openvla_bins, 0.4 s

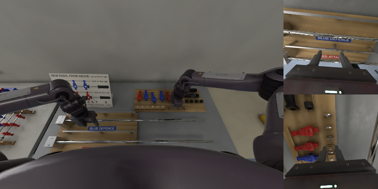R 235 77 730, 0 56 83, 0 83 -56, 27. L -297 179 573, 0 66 75, 100 -1 0, 60. Base. Head 0 56. Camera 714, 0 -56 -83

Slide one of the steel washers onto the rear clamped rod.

193 138 110 128 128 128 44 128 128 128 128 128 128 138 128 128 128 128 128
